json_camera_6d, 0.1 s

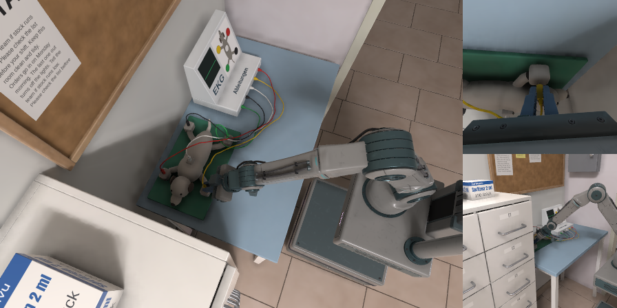R -83 113 987, -63 21 75, -16 91 -38, 11. Base. Camera 1022, -3 -39 -92
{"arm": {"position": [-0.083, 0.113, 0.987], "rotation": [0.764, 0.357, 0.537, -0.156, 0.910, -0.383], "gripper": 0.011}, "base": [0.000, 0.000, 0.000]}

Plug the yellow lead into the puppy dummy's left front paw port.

{"arm": {"position": [-0.082, 0.119, 0.999], "rotation": [0.771, 0.354, 0.530, -0.156, 0.911, -0.382], "gripper": 0.000}, "base": [0.000, 0.000, 0.000]}
